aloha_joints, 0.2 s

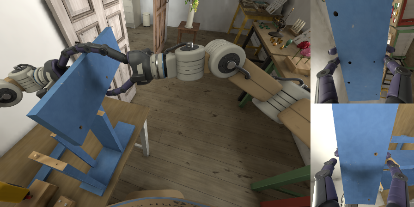R joints 71 15 -59 104 -39 -5 -102, 382 140 474, 10 98 -18, -1 -18 -98, 126, tips 0 -73 146, 0 71 147. L joints 70 58 -82 93 10 63 85, 404 154 471, -11 -98 18, -1 -18 -98, 103, tips 0 59 146, 0 -60 147. Torso joints 607. Base. Camera 96 0 674, 66 -2 -75, -4 -100 0
[1.230, 1.009, -1.435, 1.627, 0.175, 1.098, 1.488, 0.81, 0.000, 0.059, 0.146, 0.000, -0.060, 0.147, 1.240, 0.259, -1.022, 1.824, -0.685, -0.096, -1.779, 1.00, 0.000, -0.073, 0.146, 0.000, 0.071, 0.147, 0.607, 0.000, 0.000, 0.000]

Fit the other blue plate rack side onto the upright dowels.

[1.230, 1.010, -1.434, 1.629, 0.176, 1.096, 1.491, 0.69, 0.000, 0.014, 0.141, 0.000, 0.005, 0.133, 1.239, 0.252, -1.026, 1.823, -0.682, -0.106, -1.780, 1.00, 0.000, -0.072, 0.147, 0.000, 0.072, 0.147, 0.607, 0.000, 0.000, 0.000]
